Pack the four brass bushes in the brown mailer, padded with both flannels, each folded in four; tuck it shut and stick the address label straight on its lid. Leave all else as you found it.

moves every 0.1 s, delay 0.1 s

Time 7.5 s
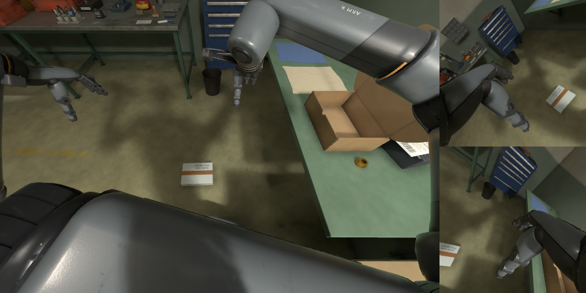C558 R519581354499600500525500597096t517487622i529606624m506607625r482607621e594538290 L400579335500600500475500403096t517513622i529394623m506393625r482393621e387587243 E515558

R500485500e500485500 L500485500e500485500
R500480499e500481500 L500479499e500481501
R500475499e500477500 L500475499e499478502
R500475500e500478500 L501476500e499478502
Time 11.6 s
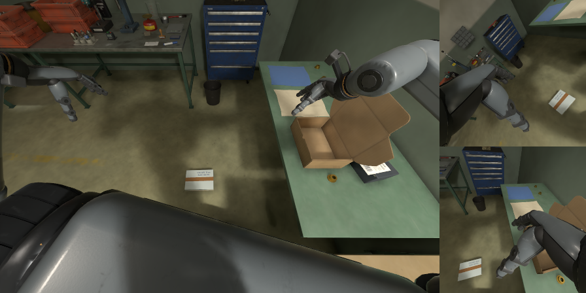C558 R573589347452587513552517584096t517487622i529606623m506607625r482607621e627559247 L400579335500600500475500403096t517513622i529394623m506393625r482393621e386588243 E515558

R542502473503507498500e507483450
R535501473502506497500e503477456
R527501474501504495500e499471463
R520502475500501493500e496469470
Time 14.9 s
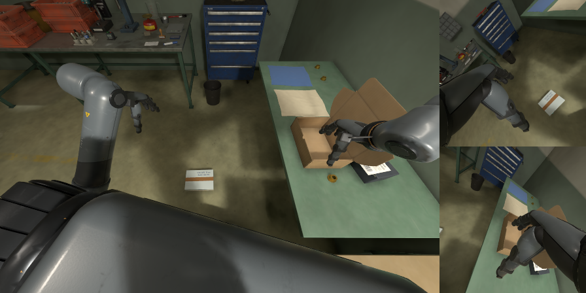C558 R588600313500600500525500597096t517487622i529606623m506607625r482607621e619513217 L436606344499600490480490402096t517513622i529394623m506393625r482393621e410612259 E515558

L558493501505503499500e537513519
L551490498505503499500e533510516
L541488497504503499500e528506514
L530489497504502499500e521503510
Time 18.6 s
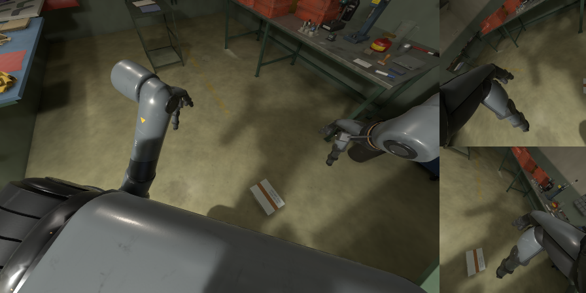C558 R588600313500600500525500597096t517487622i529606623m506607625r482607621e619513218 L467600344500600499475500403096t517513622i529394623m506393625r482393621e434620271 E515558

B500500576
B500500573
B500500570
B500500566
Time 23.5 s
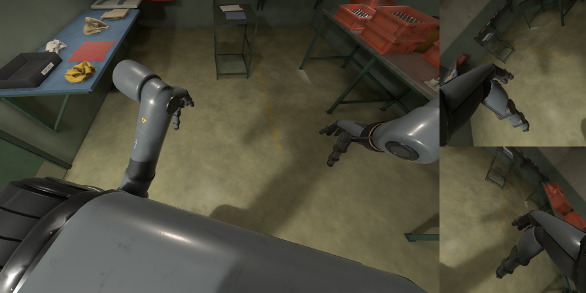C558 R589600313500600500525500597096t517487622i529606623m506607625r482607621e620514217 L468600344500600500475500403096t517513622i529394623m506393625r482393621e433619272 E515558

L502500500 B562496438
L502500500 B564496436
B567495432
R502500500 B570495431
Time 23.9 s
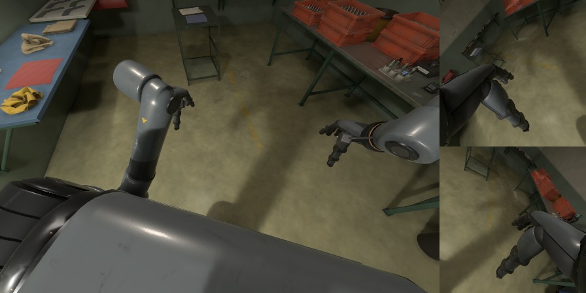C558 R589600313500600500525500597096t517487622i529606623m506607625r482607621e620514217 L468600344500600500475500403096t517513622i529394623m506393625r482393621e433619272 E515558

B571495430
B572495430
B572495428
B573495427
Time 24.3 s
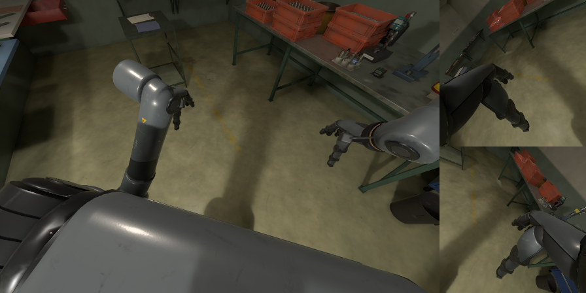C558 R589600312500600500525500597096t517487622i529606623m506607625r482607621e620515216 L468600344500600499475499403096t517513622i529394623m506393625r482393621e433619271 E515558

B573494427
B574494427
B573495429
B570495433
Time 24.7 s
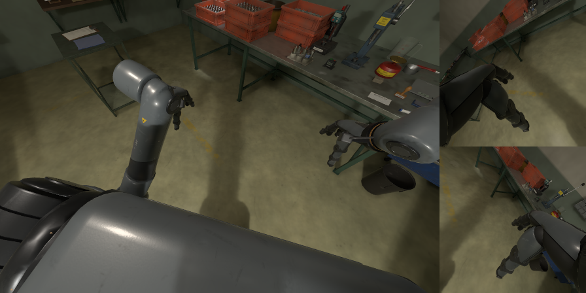C558 R589600313500600500525500597096t517487622i529606623m506607625r482607621e620515217 L468600344500600500475500403096t517513622i529394623m506393625r482393621e433619272 E515558

B568495432
B566495433
B564495437
B562496440
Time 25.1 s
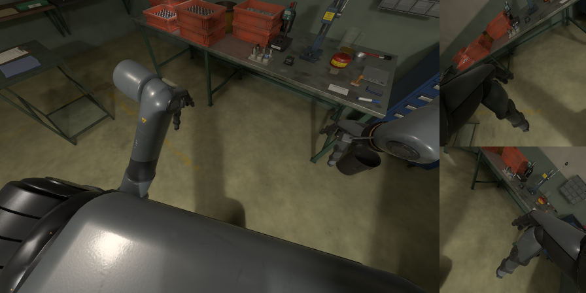C558 R589600313500600500525500597096t517487622i529606623m506607625r482607621e620515216 L468600344500600499475499403096t517513622i529394623m506393625r482393621e433619271 E515558

B559496443
B555496447
B551497450
B547497457
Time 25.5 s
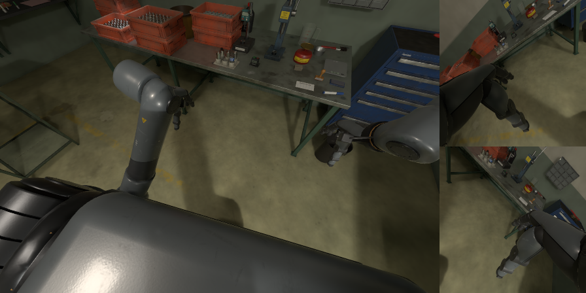C558 R589600312500600500525500597096t517487622i529606623m506607625r482607621e620515216 L468600344500600499475499403096t517513622i529394623m506393625r482393621e433619271 E515558

B543498461
R499500499 B538498465
B533498471
B528499476
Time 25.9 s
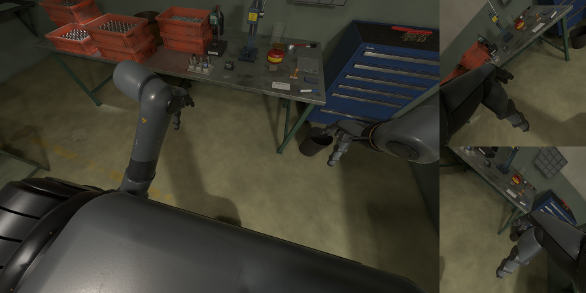C558 R589600313500600500525500597096t517487622i529606623m506607625r482607621e619514216 L468600344500600499475499403096t517513622i529394623m506393625r482393621e433619271 E515558

L499499498 B523499483
R499499499 L498499498 B518499487
B512499491
B506499496
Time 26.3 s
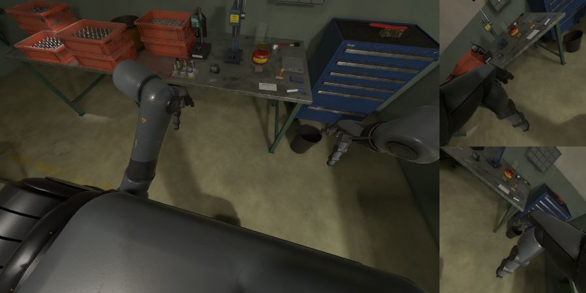C558 R588600313500600500525500597096t517487622i529606623m506607625r482607621e619514217 L467600344500600499475499403096t517513622i529394623m506393625r482393621e433619271 E515558

B503499497
B504499494
B509499488
B515499482
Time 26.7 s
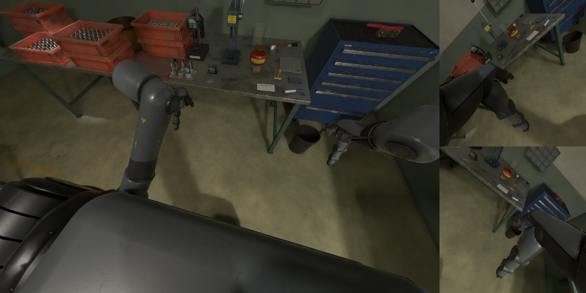C558 R589600313500600500525500597096t517487622i529606623m506607625r482607621e620514218 L468600344500600500475500403096t517513622i529394623m506393625r482393621e433619272 E515558

B522499478
B527499477
B532499473
R500500500 B537499468
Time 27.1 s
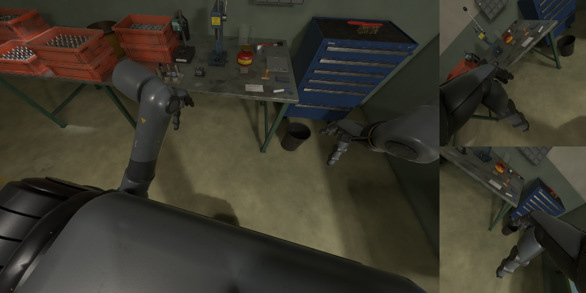C558 R588600313500600500525500597096t517487622i529606623m506607625r482607621e619514218 L467600344500600500475500403096t517513622i529394623m506393625r482393621e433619272 E515558

L501500500 B542499463
B547498457
R502501501 B551498451
B554498446
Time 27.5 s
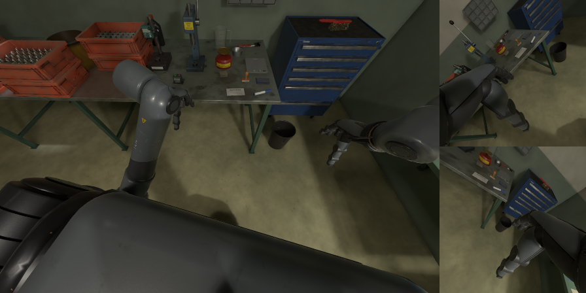C558 R589600313500600500525500597096t517487622i529606623m506607625r482607621e620514218 L468600344500600500475500403096t517513622i529394623m506393625r482393621e433620272 E515558

B558498443
B562497437
L501500501 B564497433
B567496430
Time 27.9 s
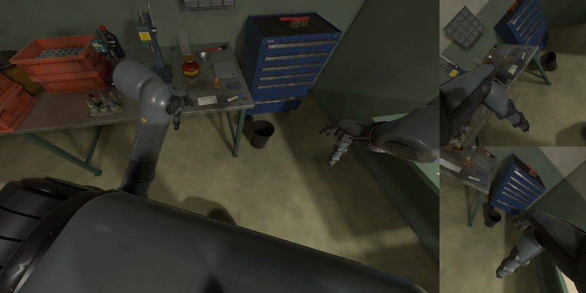C558 R589600313500600500525500597096t517487622i529606623m506607625r482607621e620514217 L468600344500600500475500403096t517513622i529394623m506393625r482393621e433619272 E515558

R502501500 B569496428
B570496426
B572495424
B572495422
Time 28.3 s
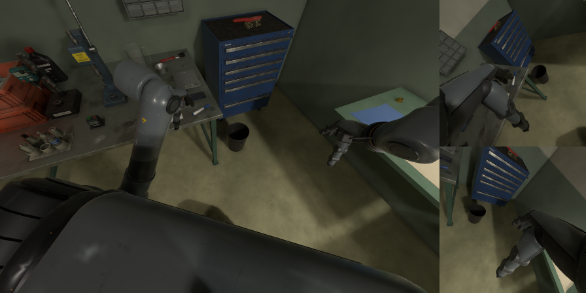C558 R589600312500600500525500597096t517487622i529606623m506607625r482607621e620515216 L468600344500600499475499403096t517513622i529394623m506393625r482393621e433619272 E515558

B573495423
B572495425
B572495424
B571494425
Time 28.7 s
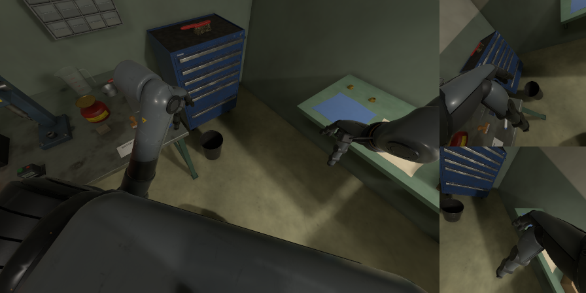C558 R589600312500600500525500597096t517487622i529606623m506607625r482607621e620515216 L468600344500600499475499403096t517513622i529394623m506393625r482393621e433619271 E515558

B569495427
B567495430
B565495433
B562495436
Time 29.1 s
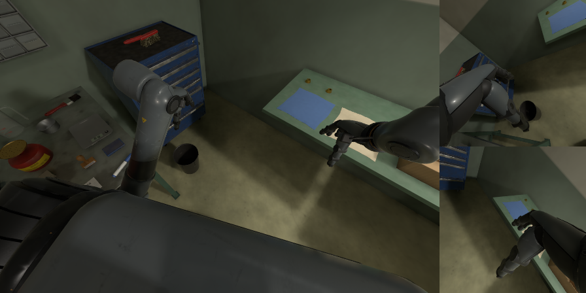C558 R589600312500600500525500597096t517487622i529606623m506607625r482607621e620515216 L468600344500600499475499403096t517513622i529394623m506393625r482393621e433619271 E515558

B558496441
B555496446
B552497450
B547497455
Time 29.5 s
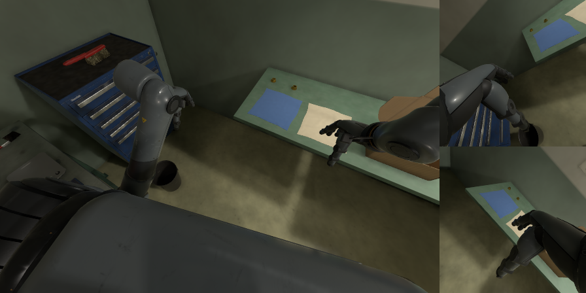C558 R589600312500600500525500597096t517487622i529606623m506607625r482607621e620515216 L468600344500600499475499403096t517513622i529394623m506393625r482393621e433619271 E515558

B542498460
R499499499 B538498464
B532499471
L499499498 B527499477
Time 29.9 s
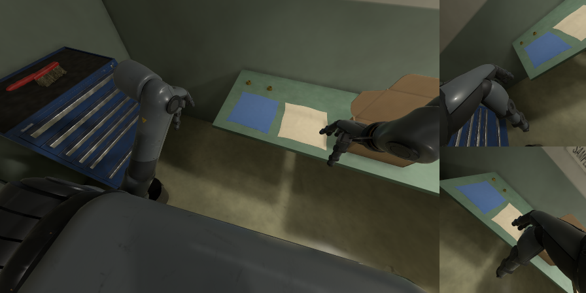C558 R589600313500600500525500597096t517487622i529606623m506607625r482607621e619514216 L468600344500600499475499403096t517513622i529394623m506393625r482393621e433619271 E515558

B522499483
R499499499 L498499498 B517499487
B510500493
B504500497
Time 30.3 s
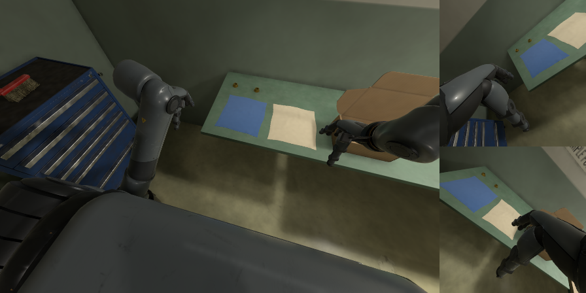C558 R588600313500600500525500597096t517487622i529606623m506607625r482607621e619514217 L467600344500600499475499403096t517513622i529394623m506393625r482393621e433619271 E515558

hold
hold
hold
hold
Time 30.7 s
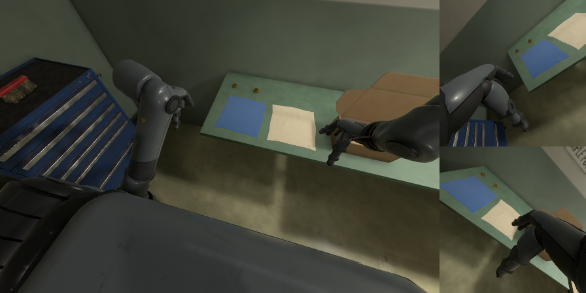C558 R589600313500600500525500597096t517487622i529606623m506607625r482607621e619514218 L467600344500600500475500403096t517513622i529394623m506393625r482393621e433619272 E515558

hold
hold
hold
hold
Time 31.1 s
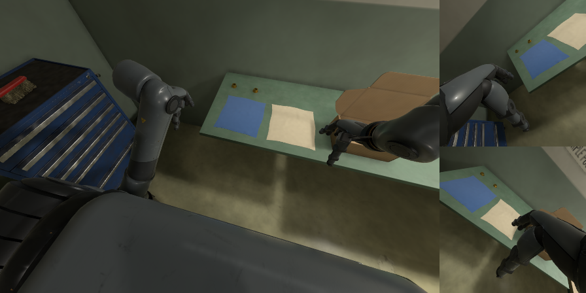C558 R588600313500600500525500597096t517487622i529606623m506607625r482607621e619514217 L467600344500600499475499403096t517513622i529394623m506393625r482393621e433619271 E515558

hold
E499500
E488496
E466487
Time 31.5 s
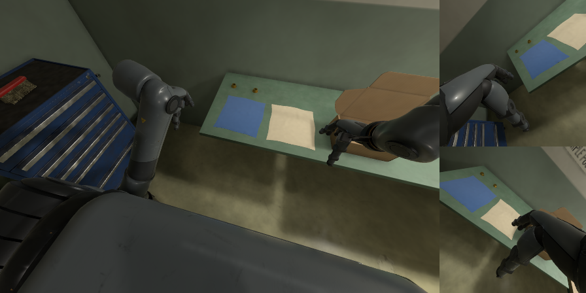C558 R588600313500600500525500597096t517487622i529606623m506607625r482607621e619514217 L467600344500600500475500403096t517513622i529394623m506393625r482393621e433619272 E515558

E445478
E440476
E457483
hold
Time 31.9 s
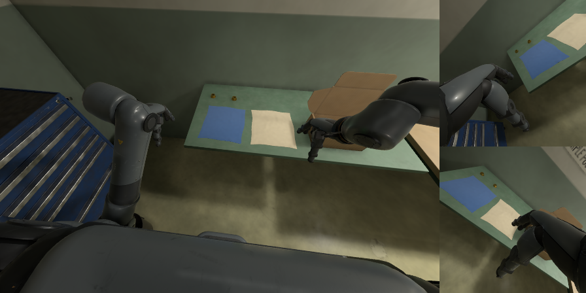C554 R572601326500600500507500600096t517487622i529606623m506607625r482607621e620515238 L447601335500600500493500400096t517513622i529394623m506393625r482393621e427621257 E505554

hold
hold
hold
hold
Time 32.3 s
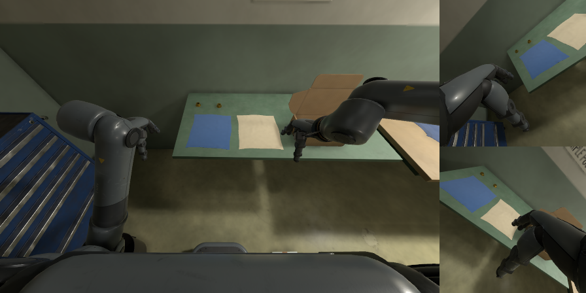C552 R564602331500600500499500600096t517487622i529606623m506607625r482607621e619516247 L439602330500600500501500400096t517513622i529394623m506393625r482393621e425621251 E500552

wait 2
R500500500500501501500
R500499502500502503500
R499497503501504505500e501501498
R499496505502506508500e501500497
R498495507502508511500e502502496
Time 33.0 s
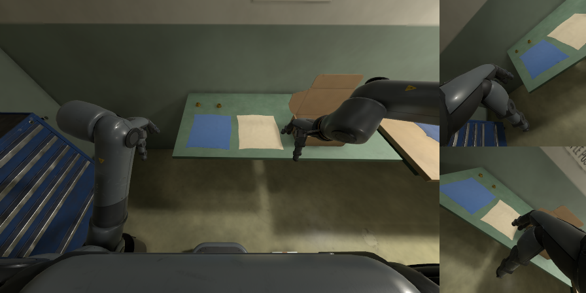C552 R564601332496600501502499600096t517487622i529606623m506607625r482607621e619516246 L439602330500600500501500400096t517513622i529394623m506393625r482393621e425621251 E500552

R498494509502511514500e503504496
R498492511502513517500e504505495
R498490513503514520500e504506495
R498488515503515522500e505508495
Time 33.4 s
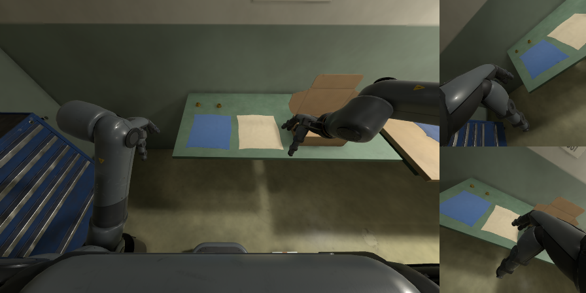C552 R563599336476597506518499598096t517487622i529606623m506607625r482607621e621518245 L439602330500600500501500400096t517513622i529394623m506393625r482393621e425621251 E500552

R497485517503516525500e506509495
R497483519503517528500e506510496
R498482520502518530500e506511498
R499481521502519532500e506511499
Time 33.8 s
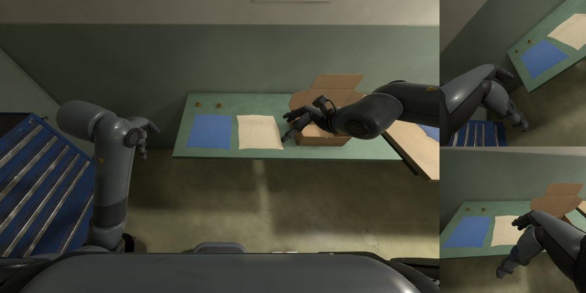C552 R561592344444581519541506591096t517487622i529606623m506607625r482607621e623522243 L439602330500600500501500400096t517513622i529394623m506393625r482393621e425621251 E500552

R500479522502519534500e505512501
R501478523501518536500e505512502
R502477523500517538500
R504478523500517538500
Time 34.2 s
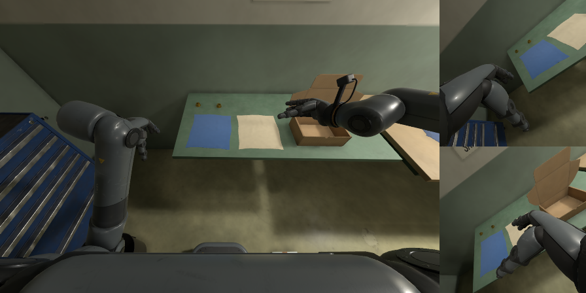C552 R560581354419544540555531578096t517487622i529606623m506607625r482607621e626527243 L439602330500600500501500400096t517513622i529394623m506393625r482393621e425621251 E500552

R505479522499516539500e503512508
R506480521498515539500e502508511 Le500500499
R507480522498514540500e501506513 Le500500499
R509486521498513539500e500505514 Le500500499
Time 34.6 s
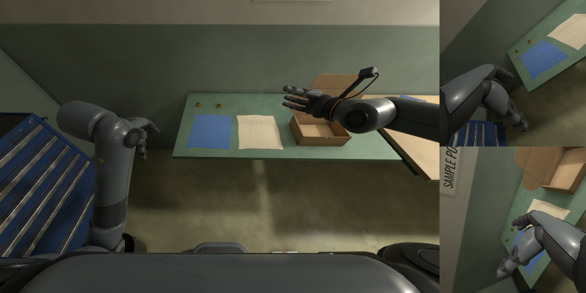C552 R562570365419496559544563565096t517487622i529606623m506607625r482607621e627533247 L439602330500600500501500400096t517513622i529394623m506393625r482393621e425621251 E500552

R509487519498511537500e498502515
R510489518497510536500e498501514
R510491517497509535500e498500514
R511493516497509532500e497498515
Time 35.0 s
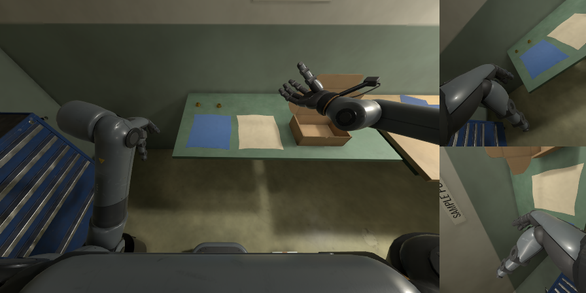C552 R566562374444458572511581557096t517487622i529606623m506607625r482607621e627534253 L439602330500600500501500400096t517513622i529394623m506393625r482393621e425621251 E500552

R511493514498508530500e496495514
R512494513499507528500e495494514
R512494511499506526500e495493512
R512494510499506524500e495491510
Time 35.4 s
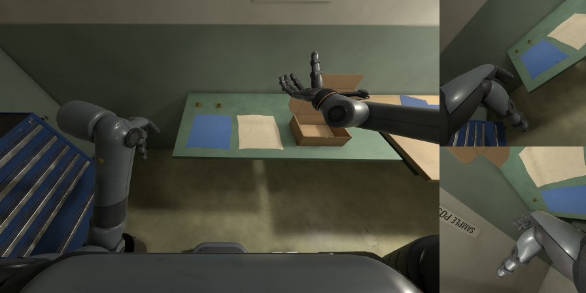C552 R572558381477441577479581555096t517487622i529606623m506607625r482607621e625533260 L439602330500600500501500400096t517513622i529394623m506393625r482393621e425621251 E500552

R513494508500505522500e494491510
R513494507501505519500e495492508
R513493506502504517500e495490507
R512493505502503515500e495490506
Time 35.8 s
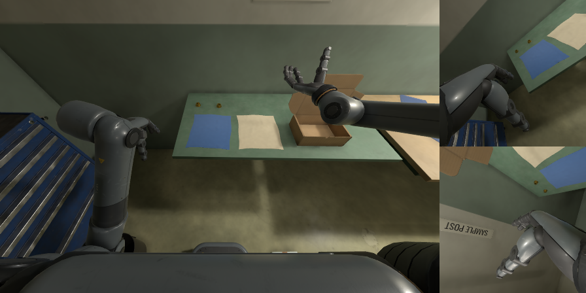C552 R579556385504438578458570558096t517487622i529606623m506607625r482607621e623529264 L439602330500600500501500400096t517513622i529394623m506393625r482393621e425621251 E500552

R511493503502503513500e495491504
R510494502502503510500e496492503
R509494502502503508500e497494502
R508495501502502506500e497495502
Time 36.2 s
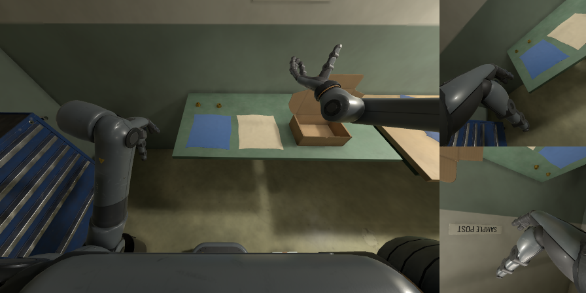C552 R585552386520437575448558562096t517487622i529606623m506607625r482607621e621525266 L439602330500600500501500400096t517513622i529394623m506393625r482393621e425621251 E500552

R505497501501501505500e498496501
R503497501e499498501
hold
R500500499
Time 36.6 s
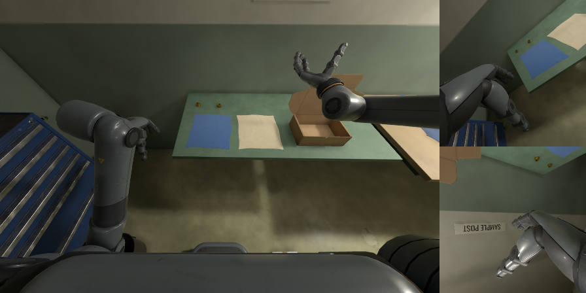C552 R587551387526438574445553564096t517487622i529606623m506607625r482607621e620523266 L439602330500600500501500400096t517513622i529394623m506393625r482393621e425621251 E500552

hold
hold
hold
R498500501501500501500
R493499504501499502500
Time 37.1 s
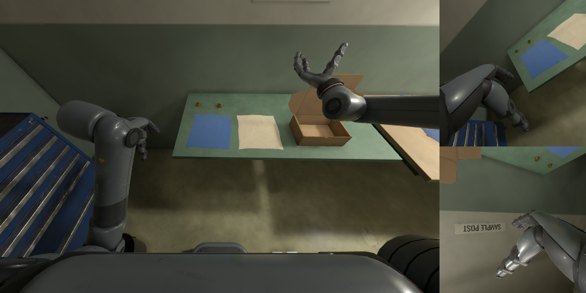C552 R587551387526438574445553564096t517487622i529606623m506607625r482607621e620523266 L439602330500600500501500400096t517513622i529394623m506393625r482393621e425621251 E500552

R486498508501498504500
R478498512501498508500
R470500516500497511500e490506524
R461502518500495514500e488510528
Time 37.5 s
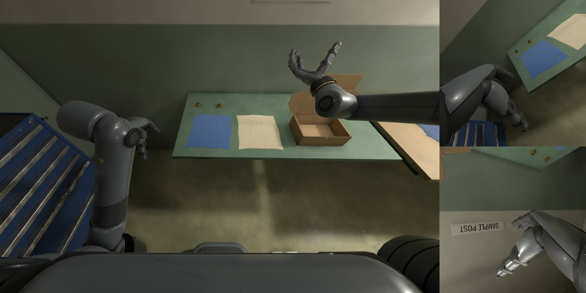C552 R581550390528438573440548564096t517487622i529606623m506607625r482607621e617523272 L439602330500600500501500400096t517513622i529394623m506393625r482393621e425621251 E500552

R453506519499495518500e484513533
R446510519498495522500e480518537
R440515517497495527500e478527538
R437521514495496531500e475533537
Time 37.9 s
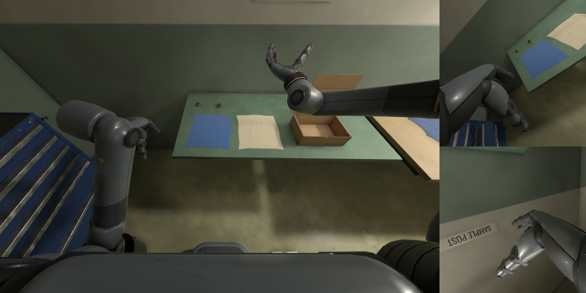C552 R562553398538448576425530558096t517487622i529606623m506607625r482607621e610529286 L439602330500600500501500400096t517513622i529394623m506393625r482393621e425621251 E500552

R436527510492497535500e471538535
R437532506489499539500e469545531
R442538501486501542500e467553526
R448544497483504543500e467557517
